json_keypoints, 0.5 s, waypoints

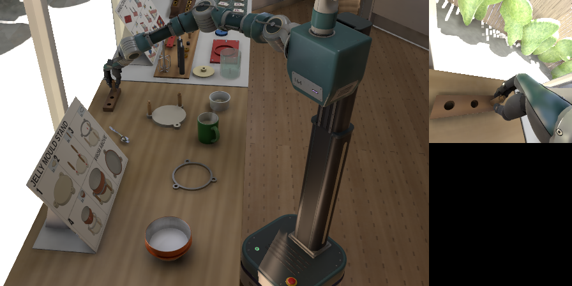R 421 -747 51, 0 1 -100, 30 -95 -1, 8, tips 14 34 124, 24 58 126, 6 55 125, -10 40 63, -21 39 57. Base. Camera 1177 898 1168, -48 -61 -63, -79 61 2
{"arm": {"points": [421.9, -748.3, 170.9, 417.3, -734.3, 51.0, 425.7, -760.7, 50.8], "thumb": [14.4, 33.6, 124.0], "index": [24.4, 58.1, 126.0], "middle": [6.3, 54.5, 124.9], "ring": [-9.6, 40.4, 62.8], "little": [-21.4, 39.3, 57.2]}, "base": [0.0, 0.0, 0.000]}

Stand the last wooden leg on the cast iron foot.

{"arm": {"points": [421.9, -747.9, 186.6, 418.6, -738.6, 66.6, 424.5, -757.7, 66.6], "thumb": [16.2, 41.0, 122.5], "index": [23.1, 51.8, 123.8], "middle": [6.2, 52.2, 123.3], "ring": [-9.6, 41.3, 58.9], "little": [-20.9, 40.9, 53.1]}, "base": [-0.3, -0.3, 0.000]}
